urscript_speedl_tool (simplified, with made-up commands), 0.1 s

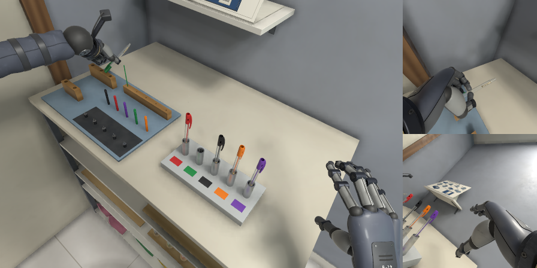R 257 372 216, -6 42 90, -4 -91 42, 96, tips 15 -12 123, 21 106 124, 4 106 125, -13 107 122, -28 104 102. L -262 464 775, 49 78 38, 64 -3 -77, 0, tips 18 -36 106, 19 -54 108, 7 -44 64, -10 -42 58, -21 -41 52. Base. Camera 553, 6 72 69, 100 -8 0

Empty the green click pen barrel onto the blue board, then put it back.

right: speedl(in_tool([0.000, 0.000, 0.000, 0.00, 0.00, 0.00]), a=5)
right: rq_move(0)
right: set_thumb([0.000, 0.000, 0.000])
right: set_index([0.000, 0.000, 0.000])
right: set_middle([0.000, 0.000, 0.000])
right: set_ring([0.000, 0.000, 0.000])
right: set_little([0.000, 0.000, 0.000])
left: speedl(in_tool([0.012, 0.007, -0.083, -0.10, 1.56, -0.04]), a=5)
left: rq_move(254)
left: set_thumb([0.000, 0.000, 0.000])
left: set_index([0.000, 0.000, 0.000])
left: set_middle([0.000, 0.000, 0.000])
left: set_ring([0.000, 0.000, 0.000])
left: set_little([0.000, 0.000, 0.000])
set_base([0.000, 0.000, 0.00])
